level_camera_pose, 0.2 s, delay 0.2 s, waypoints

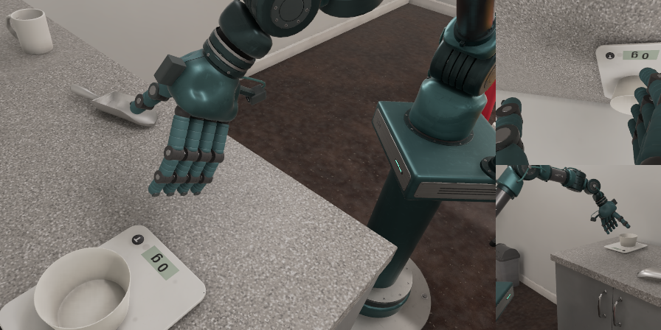R -99 338 416, -57 82 -7, 50 27 -83, 126, tips 0 -76 145, 35 71 147, 12 70 147, -12 70 147, -35 70 147. Camera 503, 4 66 75, 100 -6 0
R475584354443582493550527417126t500500500i500500500m500500500r500500500l500500500

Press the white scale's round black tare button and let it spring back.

R477583354444582493550527417126i500502500m500504499r500504499l500504499
